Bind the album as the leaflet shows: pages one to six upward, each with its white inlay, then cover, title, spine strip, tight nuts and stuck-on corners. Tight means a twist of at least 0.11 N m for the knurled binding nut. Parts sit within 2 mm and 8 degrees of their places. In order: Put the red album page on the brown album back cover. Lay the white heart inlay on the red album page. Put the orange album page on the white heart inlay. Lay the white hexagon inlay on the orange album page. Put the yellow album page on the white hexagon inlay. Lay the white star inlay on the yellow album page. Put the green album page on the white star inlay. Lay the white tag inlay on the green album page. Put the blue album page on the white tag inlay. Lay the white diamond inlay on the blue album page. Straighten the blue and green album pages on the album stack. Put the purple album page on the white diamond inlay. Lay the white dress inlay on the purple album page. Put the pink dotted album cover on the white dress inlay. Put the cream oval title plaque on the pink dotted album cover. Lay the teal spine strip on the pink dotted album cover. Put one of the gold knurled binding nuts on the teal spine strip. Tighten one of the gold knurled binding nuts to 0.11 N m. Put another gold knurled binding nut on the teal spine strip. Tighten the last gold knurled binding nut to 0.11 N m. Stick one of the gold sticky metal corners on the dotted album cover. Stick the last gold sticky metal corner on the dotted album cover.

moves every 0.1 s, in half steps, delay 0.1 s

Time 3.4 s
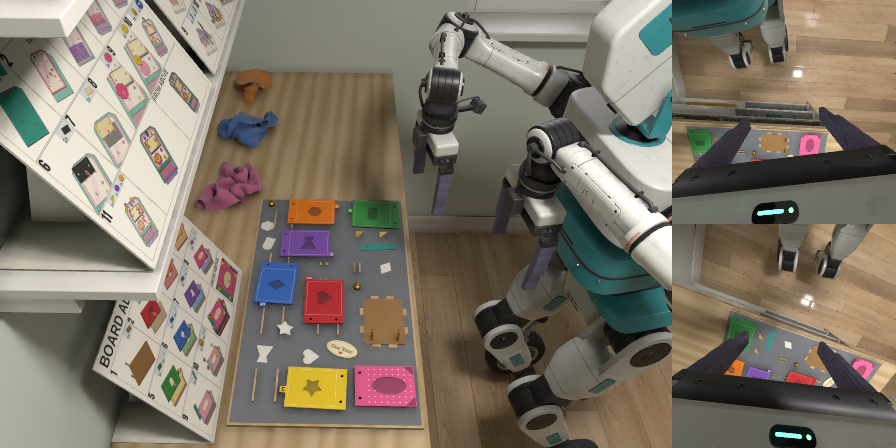C545 R553712485500600500519500402128e570656558 L584700427500600500519500402128e621644362

hold
B504500504
B514500516
B527501531
R495502497 B540502544
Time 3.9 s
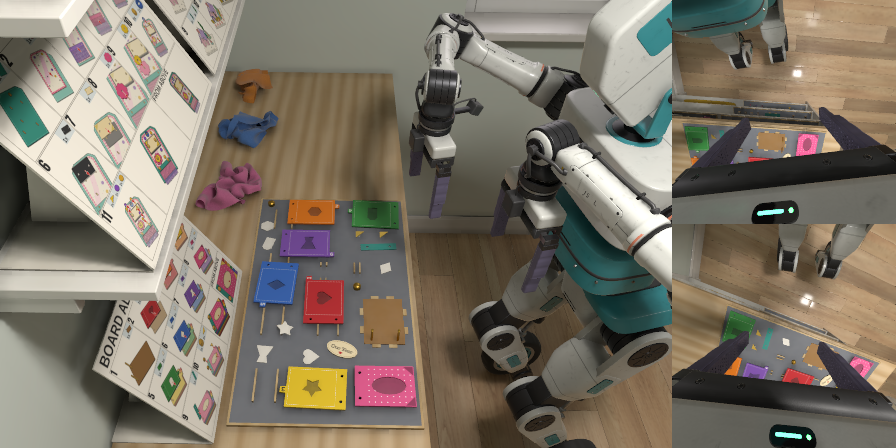C545 R547711479500600499523500403128e561656552 L582700422500600500523500403128e621644359

L498502496 B550502555
R500502497 B556503563
B559504568
B560504568
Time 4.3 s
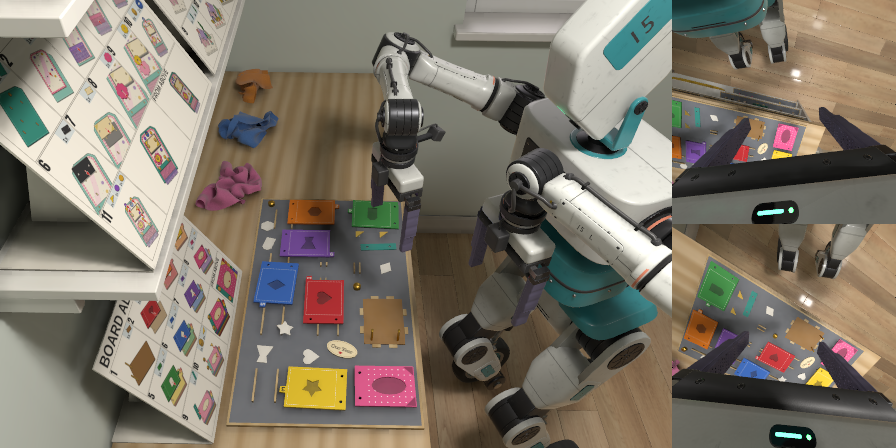C545 R528712455500600500539500408128e535656533 L571700404500600500539500408128e620645350

B557503565
B551503559
B543502549
B532501536
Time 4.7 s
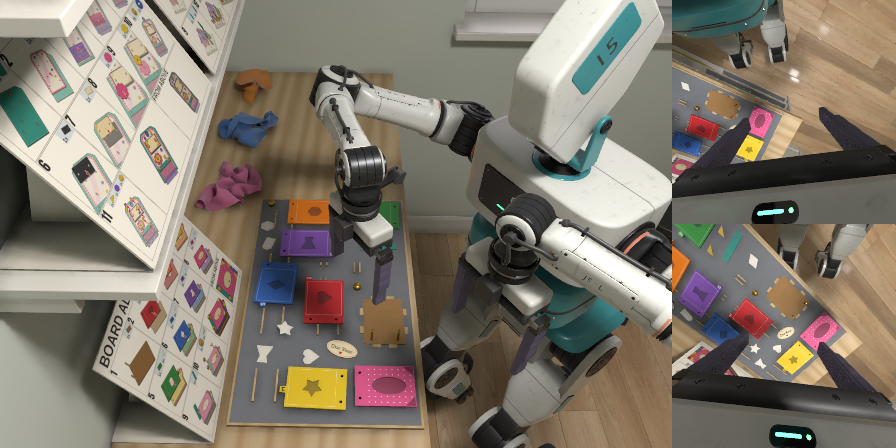C545 R510712419500600500557500418128e497656493 L563700379500600500557500418128e623645335

B518501521
B506501506
R502496504 L502498504 B500500492
B499499479
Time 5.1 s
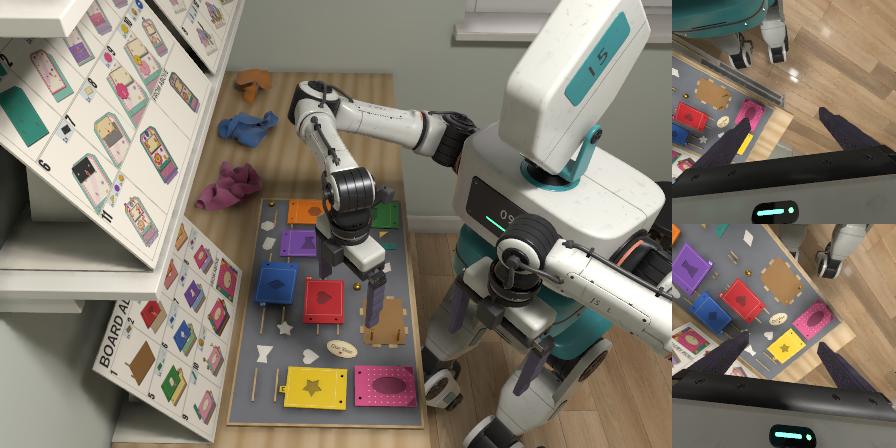C545 R508711414500600500559500420128e492656486 L562700375500600500559500419128e622645332

B500500467
R498502503 L497500500 B500500456
B500500446
L499500502 B500500438
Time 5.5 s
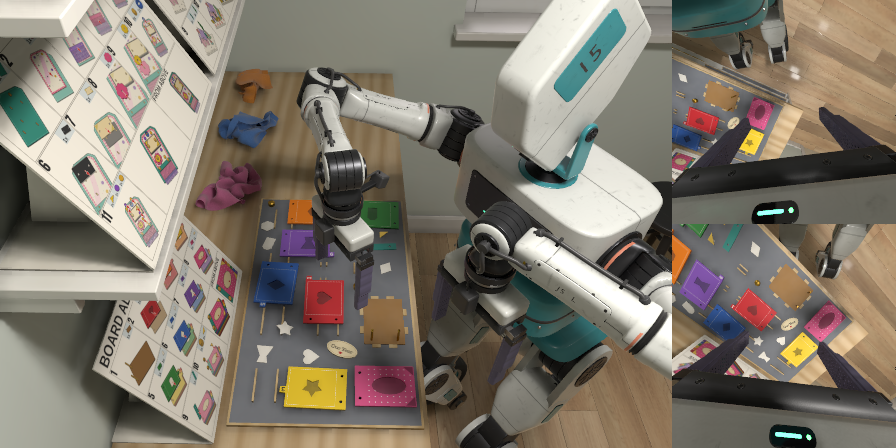C545 R504712428500600500548500412128e497656502 L552700382500600500548500412128e606644332

B501500432
B501500427
B500500425
B500500426
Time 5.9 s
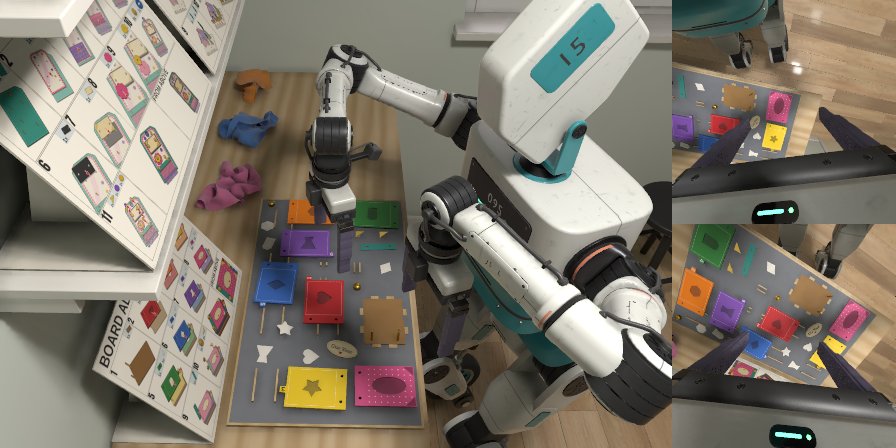C545 R500712452500600500528500404128e510656526 L537700397500600500528500404128e579644336

B500500429
L500500500 B500500433
B500500440
B500500448
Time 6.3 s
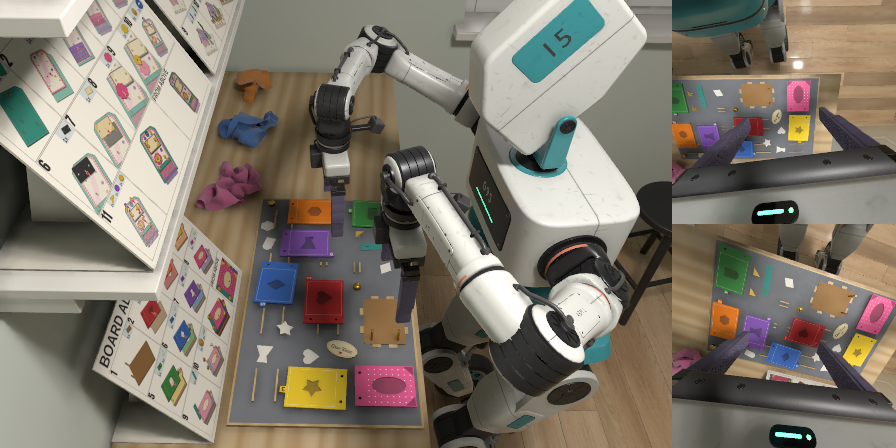C545 R502712475500600500508500400128e527656545 L527700413500600500507500400128e555644345

B500500459
B500500470
L501500498 B500500482
R500500497
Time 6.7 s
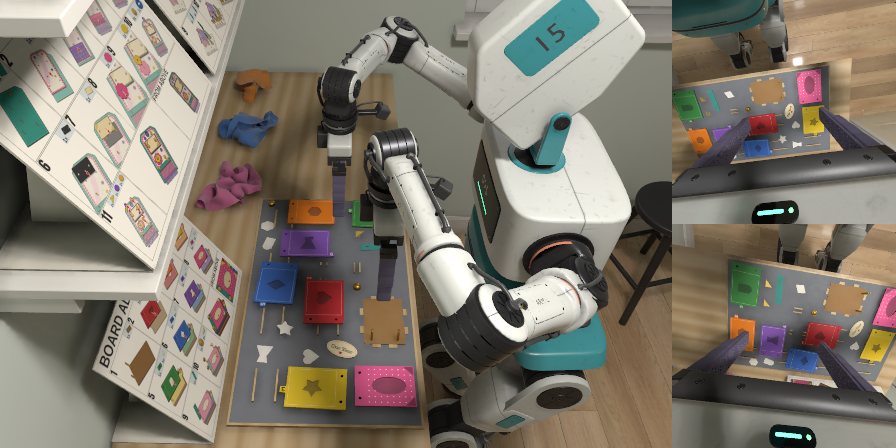C545 R505712486500600500498500400128e537656553 L523700422500600500498500400128e545644351

L500500497
L500500497
hold
hold
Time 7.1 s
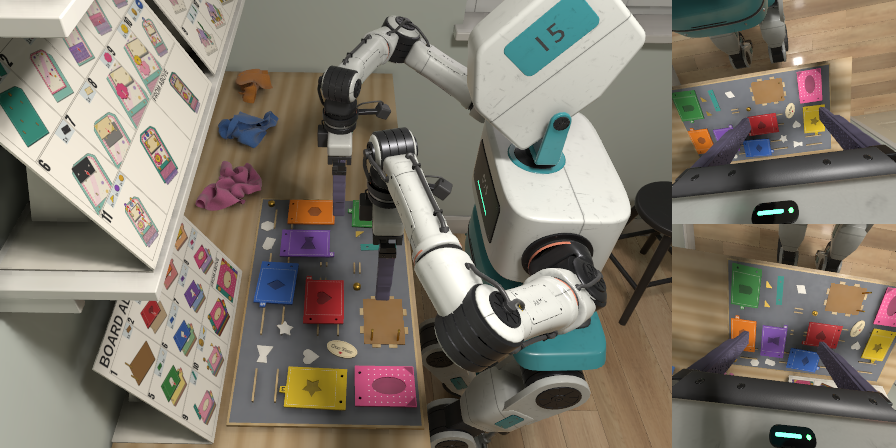C545 R505712485500600500498500400128e536656552 L523700421500600500498500400128e545645351

R491516513500500500468 L488522506500520500468
R479536529 L475548514500542500500
R467556547 L458576524500564500500
R459570559 L448594529500582500500e453552525
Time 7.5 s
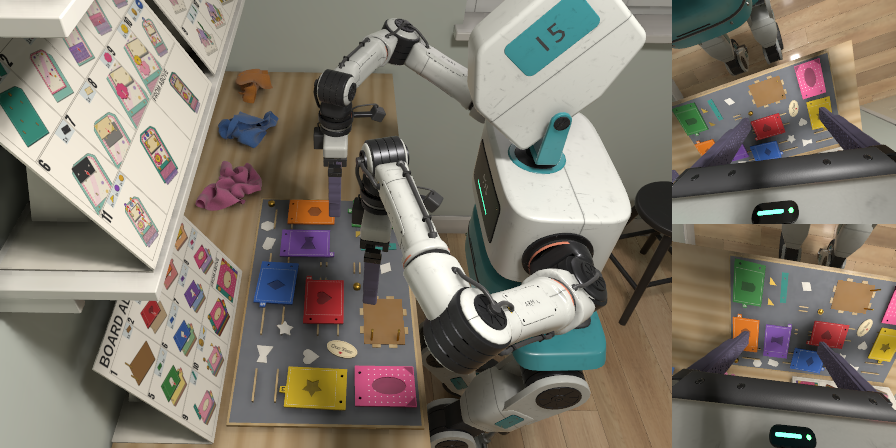C545 R500719491500600500498500400125e537661556 L518710424500600500468500405115e539650353

R457576565 L445604532500590500500e454554531
R457576565 L445604532500592503500e457560531
R455576564 L445604532500592503500e460562533
R456574562 L445602532502590501500e465558536
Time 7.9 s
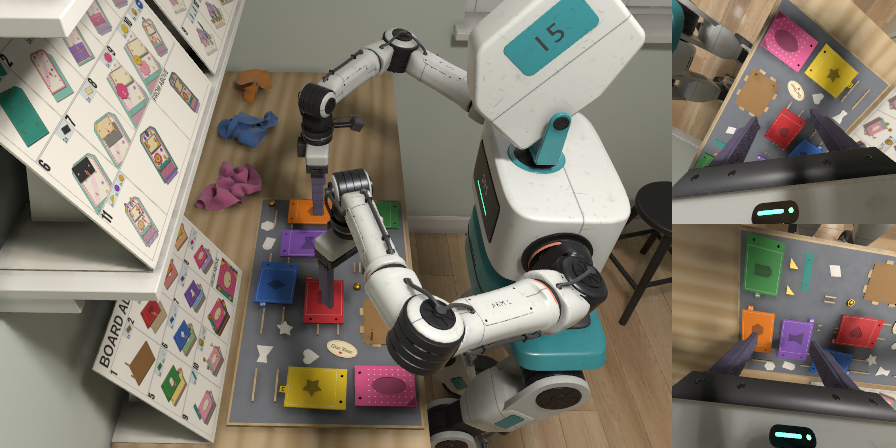C545 R492734504500600500498500400096e539668561 L507730430501600500420500441096e531660358

R465564553502498501500 L452588527502578501500
R473548542 L461570521500564503500
R483530525 L472550515500544503500
R490516515 L483532510500528503500
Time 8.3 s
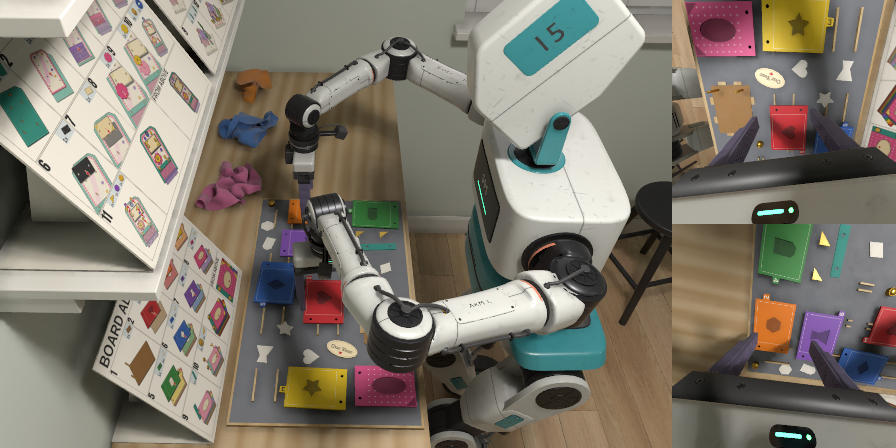C545 R484746514500600500499500400096e540675565 L498748436501600499400501492096e525672366

L489516505500516503500
L494506501502506501500
L499502502
hold
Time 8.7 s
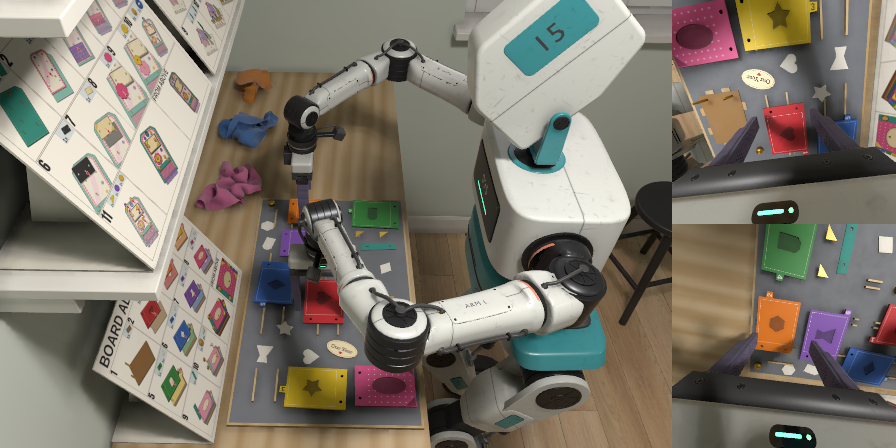C545 R484748515500600500499500400096e540676565 L496751437500600500400500502096e524675368

R500500500
hold
hold
L500522500
L500542503
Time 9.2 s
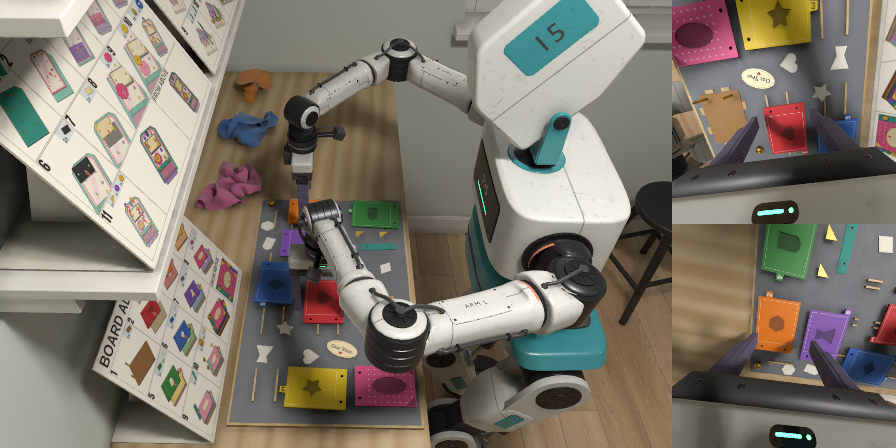C545 R484748515500600500499500400096e540676565 L496752437500600500400500502096e524676368

L500542503
L499532502e499508502
L500520500
L500510500
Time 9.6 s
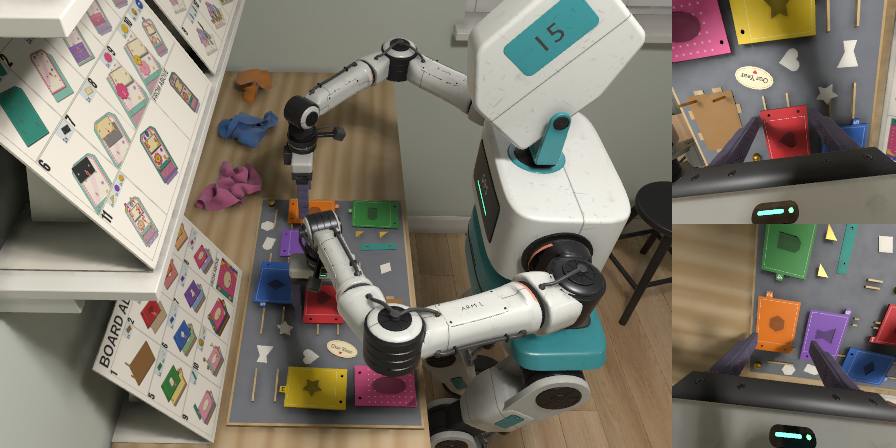C545 R484748515500600500499500400096e540676565 L496760437500600500400500502096e523678369

L501506498
L500504500499500502493
hold
hold
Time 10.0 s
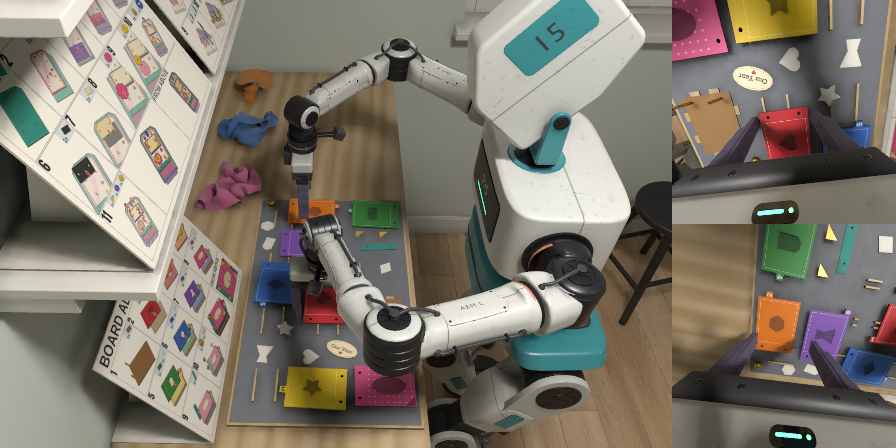C545 R484748515500600500499500400096e540676565 L496761438500600500400500502096e523679369

hold
L501498498501500498487
hold
L500500500
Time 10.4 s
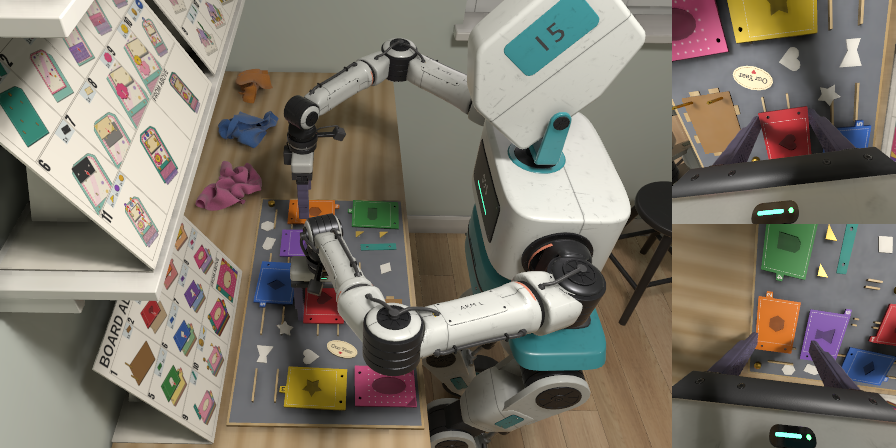C545 R484748515500600500499500400096e540676565 L496761437500600500400500502087e523679369

hold
hold
hold
L500484500
L504468498
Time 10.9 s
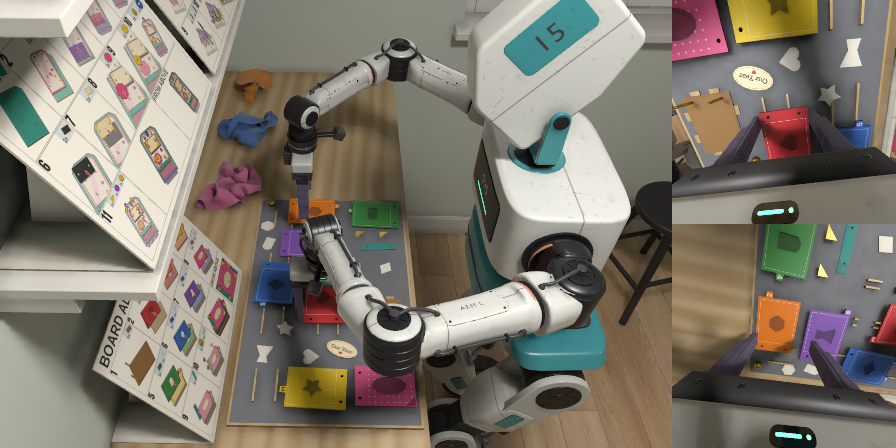C545 R484748515500600500499500400096e540676565 L496761437500600500400500502087e523679369

L523460492
L545460485
L565464477
L576470472
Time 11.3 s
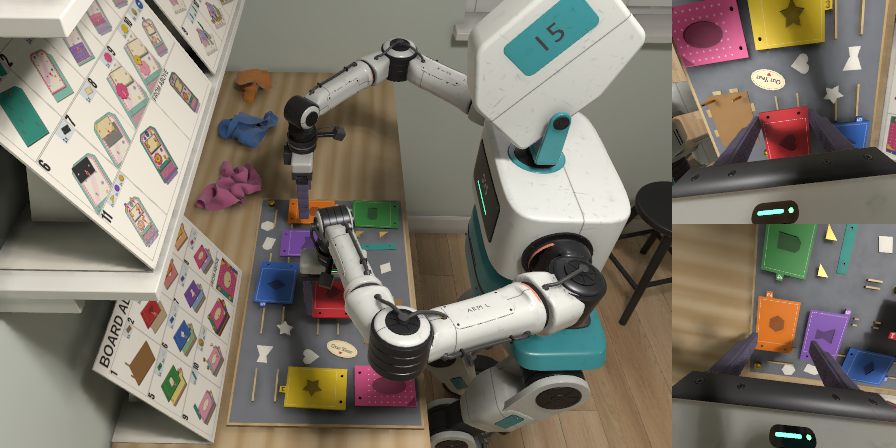C545 R484748515500600500499500400096e540676565 L505751434499600500400499502087e526674362

L570486473e520484465
L559498478
L542506486
L526506491
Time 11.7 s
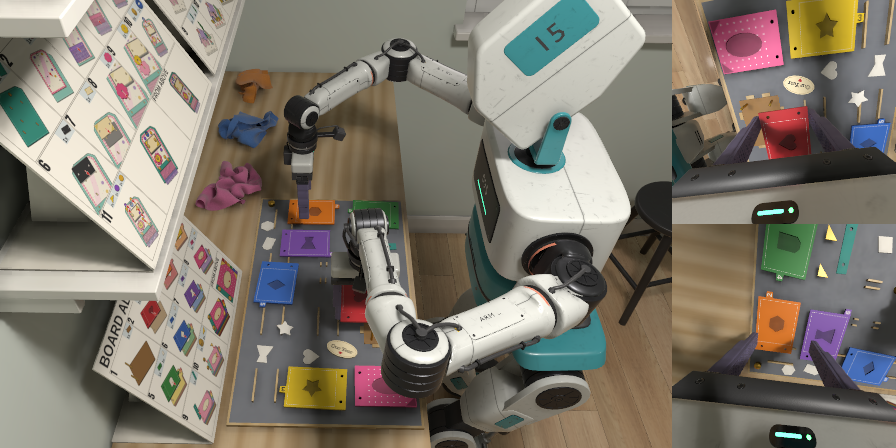C545 R484748515500600500499500400096e540676565 L518750430499600500400499502087e530672356

L515504496498500499500
L507502497
hold
hold
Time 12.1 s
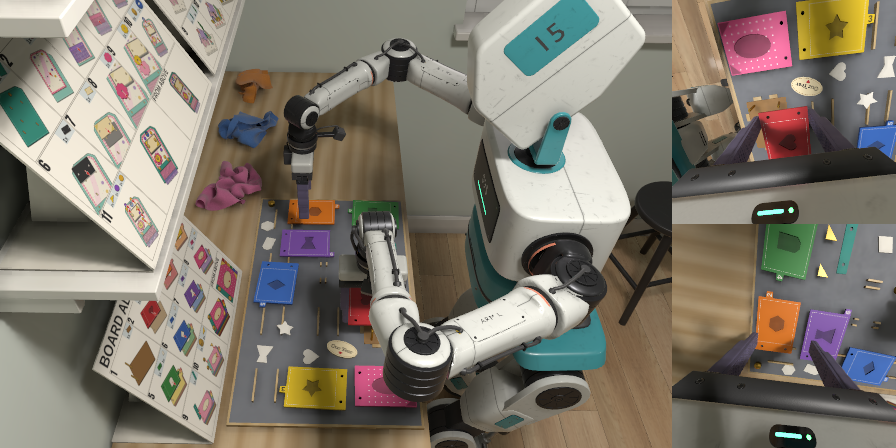C545 R484748515500600500499500400096e540676565 L520751429500600499400500502087e530672356

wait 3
L516502494
L534504487
L538504485
L534504487
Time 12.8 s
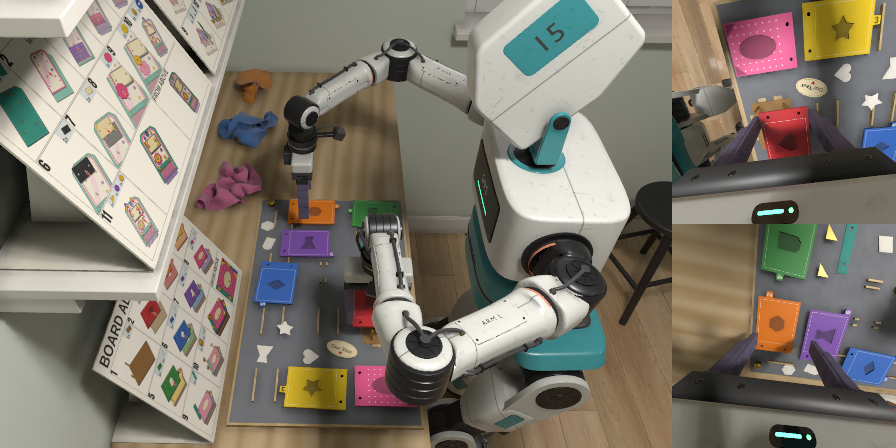C545 R484748515500600500499500400096e540676565 L525751427500600500400500502087e531673353

L521504491
L511506495500500500500
L504510498
L502514501
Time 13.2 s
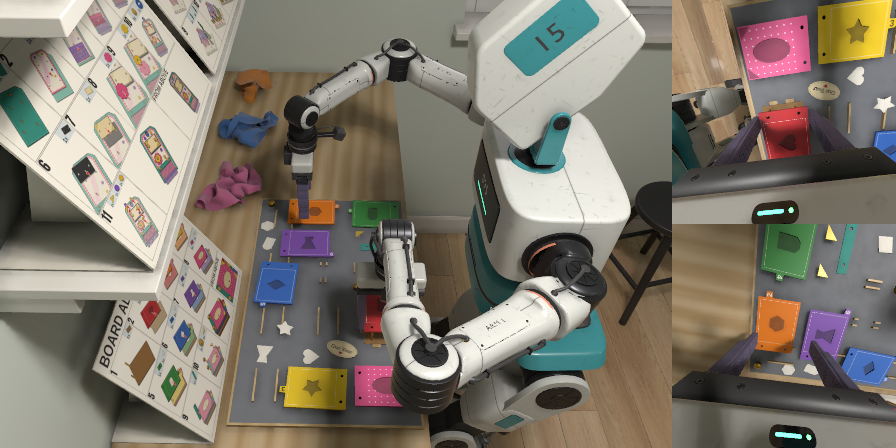C545 R484748515500600500499500400096e540676565 L529752425499600500400499502087e532673352

L502510501
hold
hold
hold
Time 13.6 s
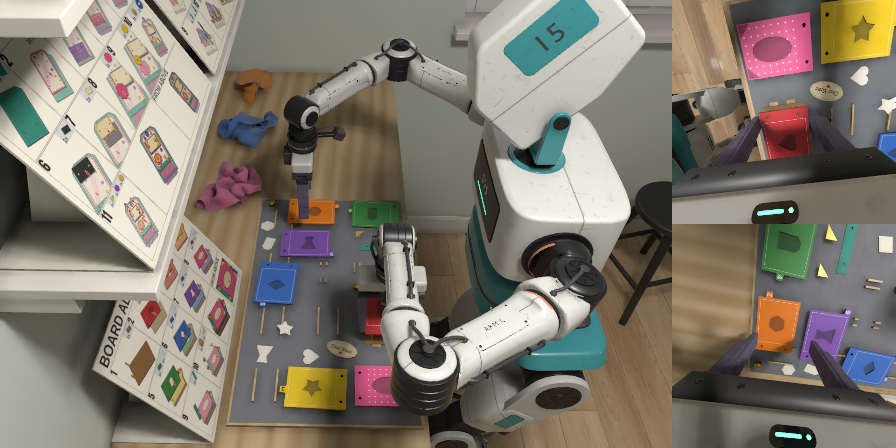C545 R484748515500600500499500400096e540676565 L529754426500600500400500502087e532674352

L497500500
L497504500
L500508500
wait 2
L498504499
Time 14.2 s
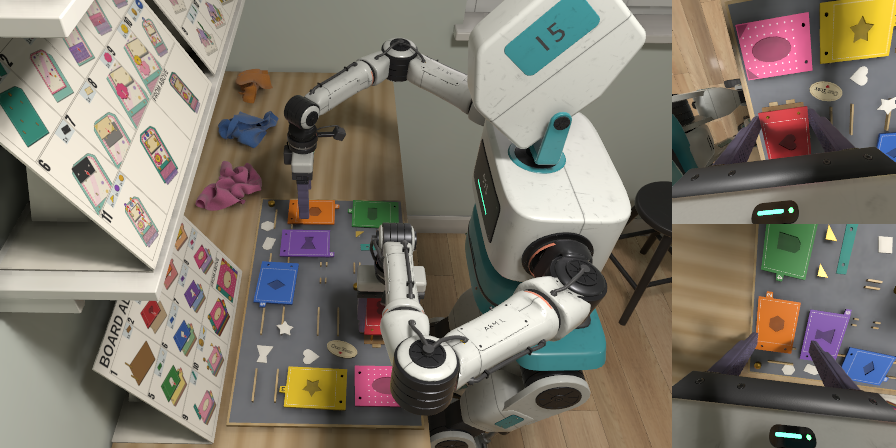C545 R484748515500600500499500400096e540676565 L529754426500600499400500502087e532674352

L496502499
L498502496
L499502494
L503502495
L506502499
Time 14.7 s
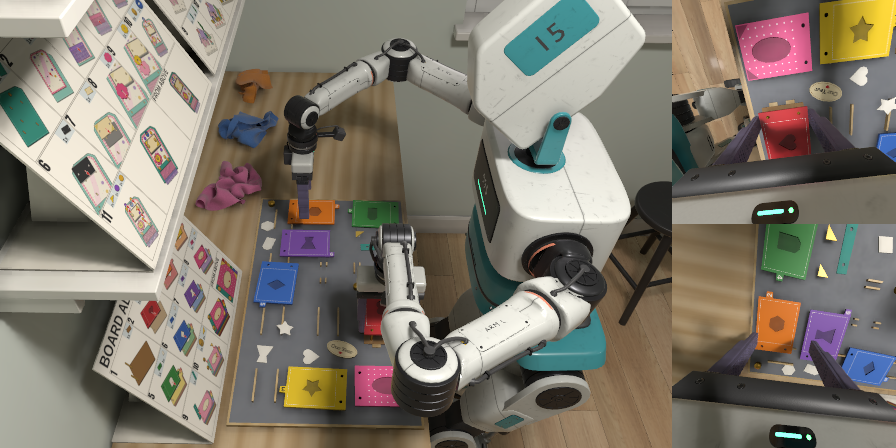C545 R484748515500600500499500400096e540676565 L529754425500600500400500502087e532674351

L506502502
L505502503
L501502506
L500502507
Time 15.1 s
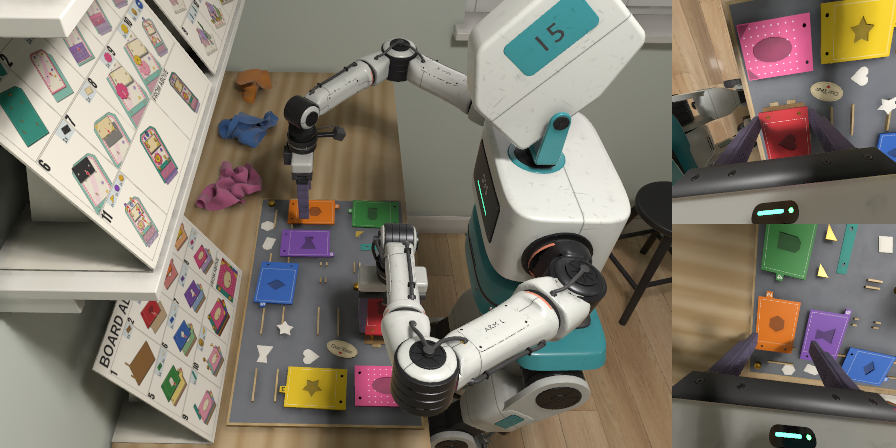C545 R484748515500600500499500400096e540676565 L529754425499600499400499502087e532674352

L497500505
L494498501
L493498500
L495500497
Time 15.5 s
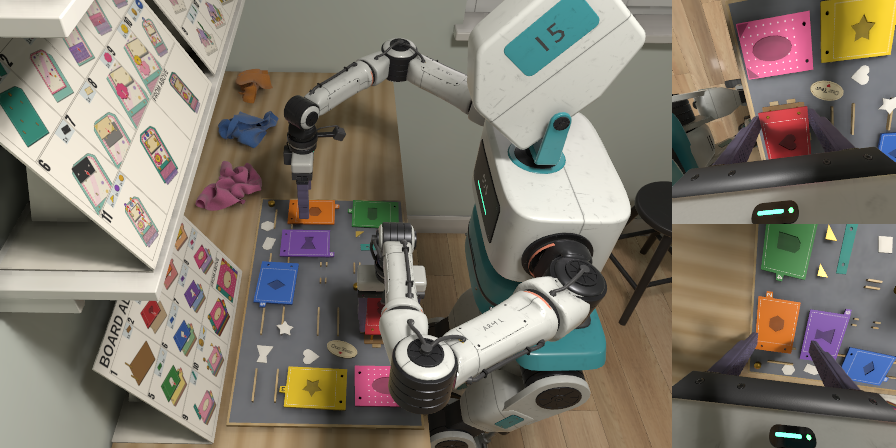C545 R484748515500600500499500400096e540676565 L529754426500600499400500502087e532675352

L500500497
L501500498e500492503
L502502501
L502506501
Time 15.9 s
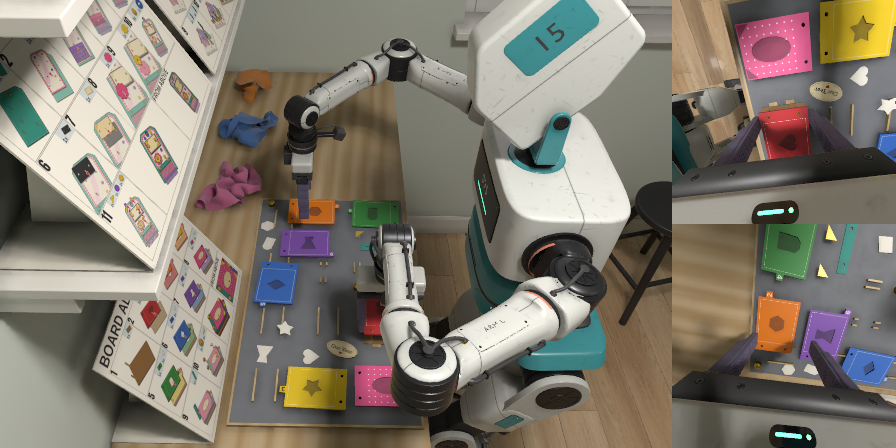C545 R484748515500600500499500400096e540676565 L529754426499600500400499502087e532674352

hold
hold
hold
L501510498
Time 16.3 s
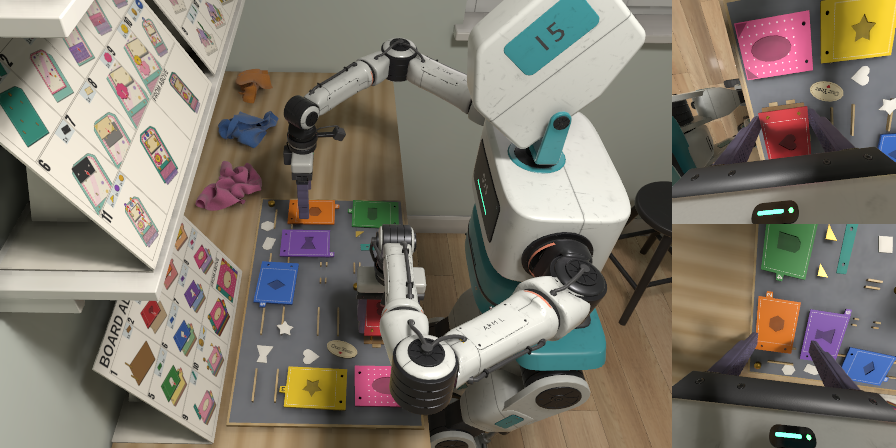C545 R484748515500600500499500400096e540676565 L529755426500600500400500502087e532674352

L501520498
L500526500
L500526500
L500520500
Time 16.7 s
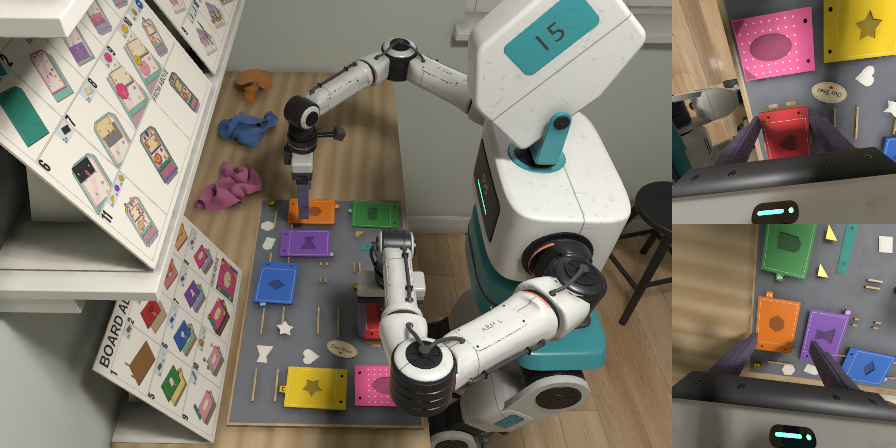C545 R484748515500600500499500400096e540676565 L529760425500600500400500502087e531677352

L500512500
L500506500
L499504502500500500510
hold
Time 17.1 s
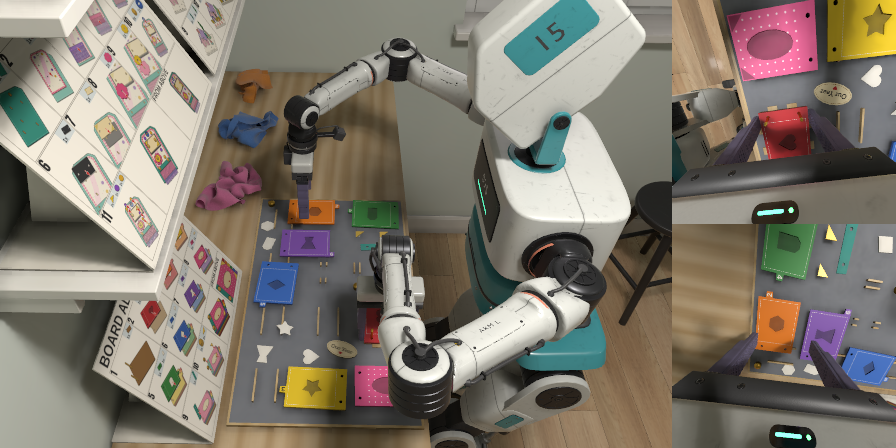C545 R484748515500600500499500400096e540676565 L529762425500600500400500502087e531678353

L500500500
hold
hold
hold
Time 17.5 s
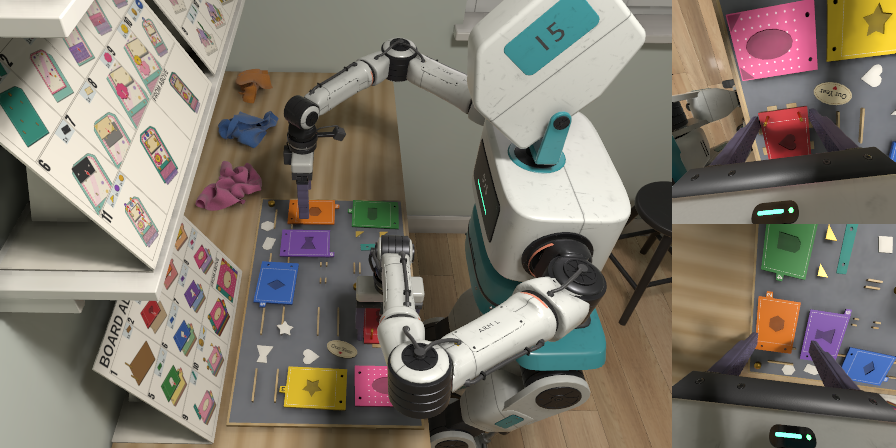C545 R484748515500600500499500400096e540676565 L529762426500600500400500502097e531678353

hold
hold
R482508515497500500500 L500484500
R466516527494500498500 L500464500
R468516529 L500448500
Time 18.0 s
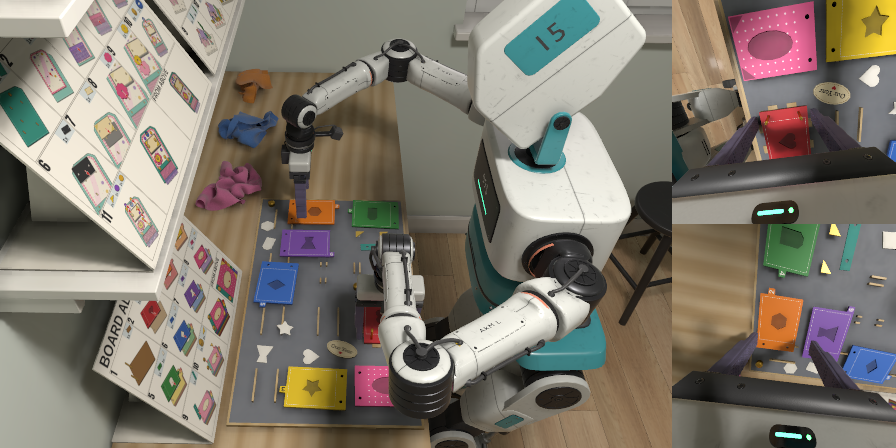C545 R481749518500600499498499400096e540676565 L529760426500600500400500502097e531678352

R476510520498500499500 L496444499500500500460
R488504511 L470460491500500500460
R495502504 L439480482500498500460e511488488
L420494475500498500460
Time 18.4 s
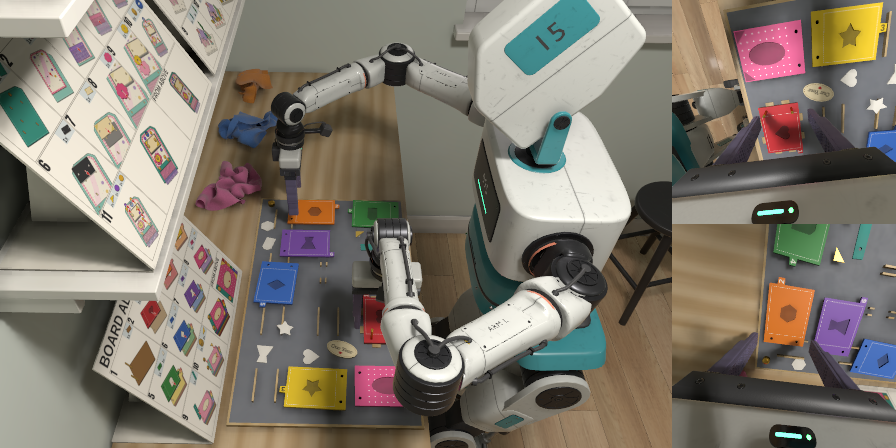C545 R477751521501600497498497400096e539678564 L524750424499600500400499501076e533673351

R499500502 L409498473500498500476
L403504471500498500500
L405510472500498500500
L420512475e491504513
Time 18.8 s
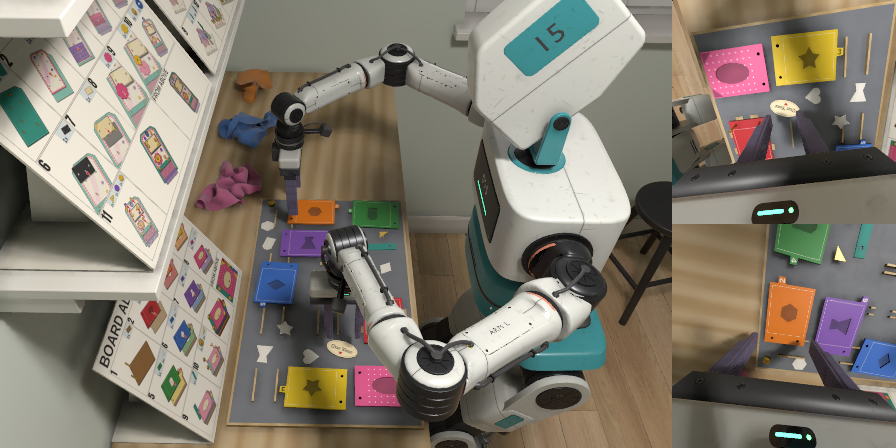C545 R476751521501600497498497400096e539679564 L502750417501600500400501500041e533674350

Re502496501 L435514481499498502500
L455510488
L471508492
L483506496
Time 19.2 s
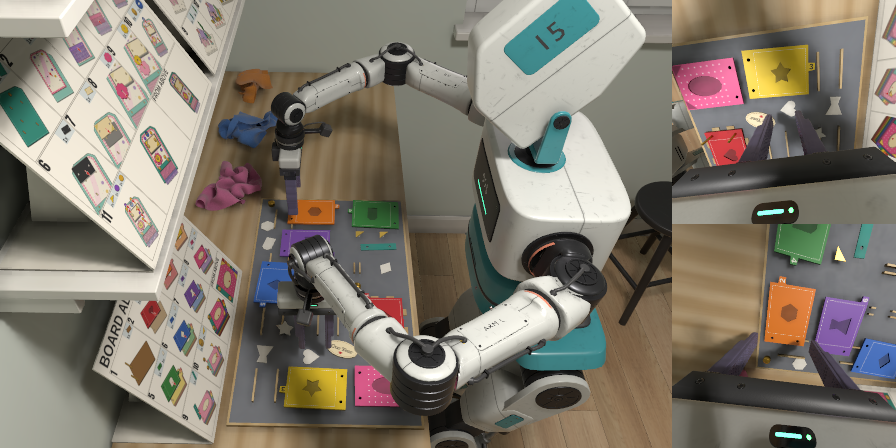C545 R477751521501600497498497400096e539678564 L491753414501600500400501499041e532675352

hold
hold
L500500500
hold
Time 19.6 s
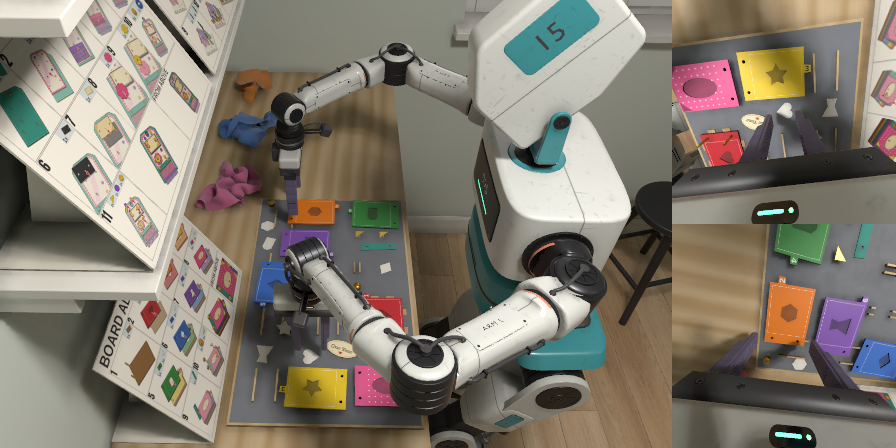C545 R477751521501600497498497400096e539678564 L490753414500600500400500499041e532675352

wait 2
R501522496502500501500 L500522497500498500500
R500544493503500502500 L500542497
R499546494504500501500 L500544497
R498532499 L500532500
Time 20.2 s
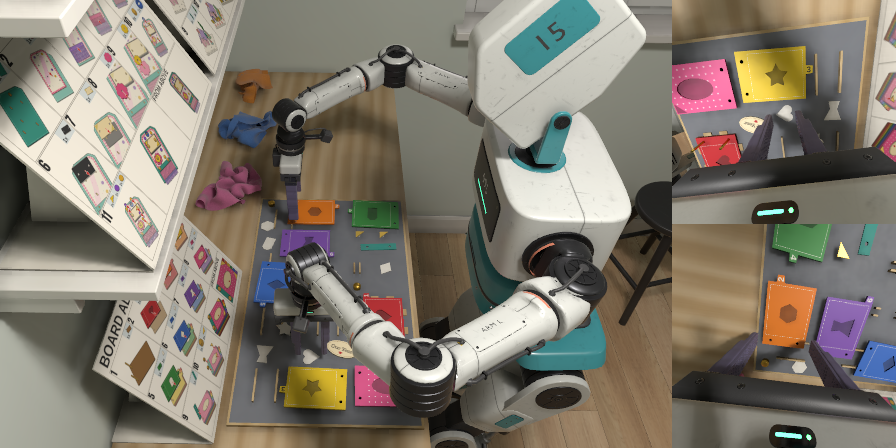C545 R477757520500600499499499400096e538681563 L490759413500600500400500498041e531678352

R500520500 L500520500502500501500
R502512501 L500510500
L500506500
R500502500499500502493 L500502500500500500493
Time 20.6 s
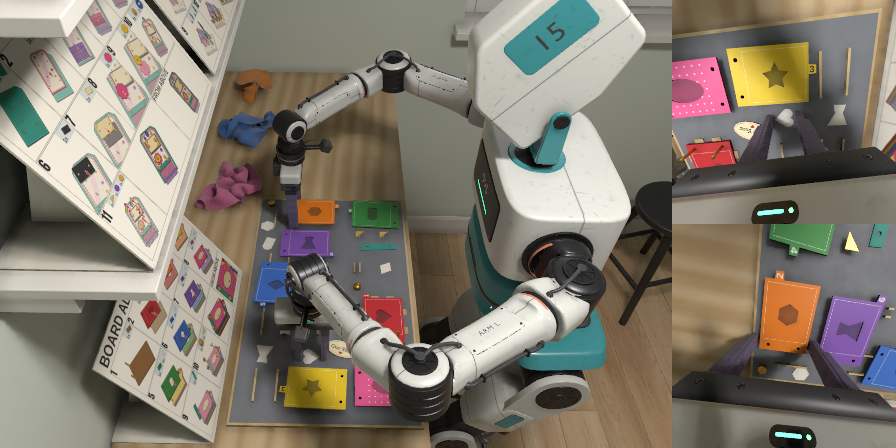C545 R477761520500600500498500400096e538682563 L490763413500600500400500498041e531680352

hold
R500500500500500500500
hold
hold
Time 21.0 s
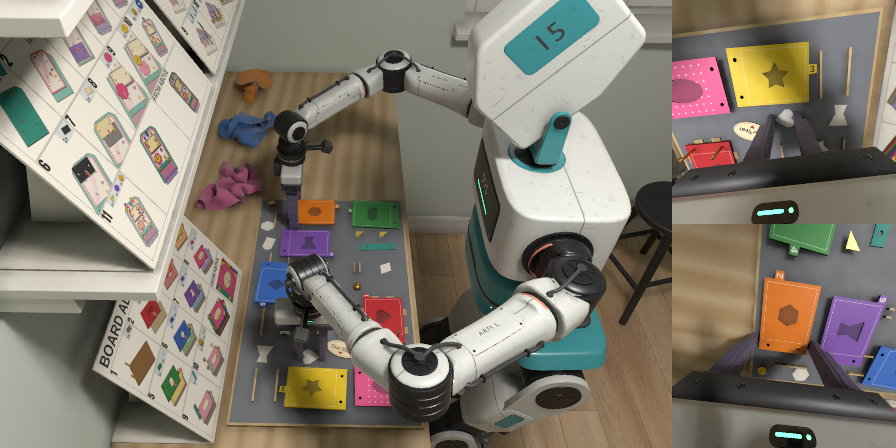C545 R477761520500600499498499400089e538683563 L490763413500600500400500498034e531680352

hold
R500500500500500500487 L500500500500500500493
hold
hold
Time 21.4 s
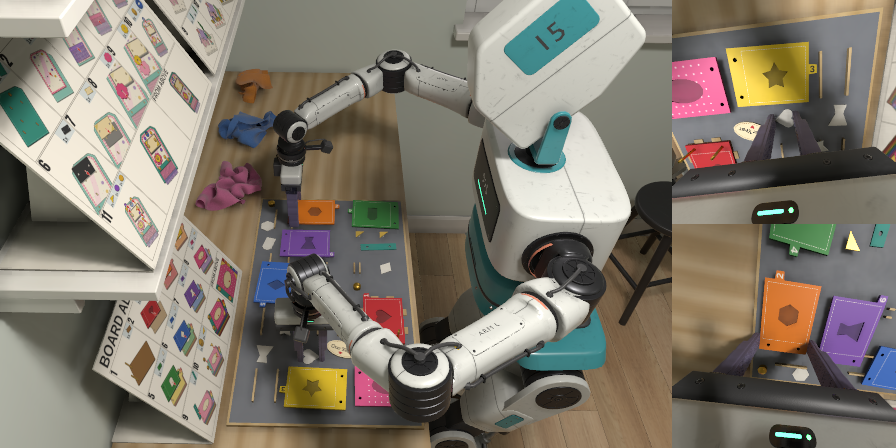C545 R477761520500600499498499400088e538683563 L490763413500600500400500498033e531680352

hold
L500476500500500500492
L505454503
L532448520500502500500
L563452539
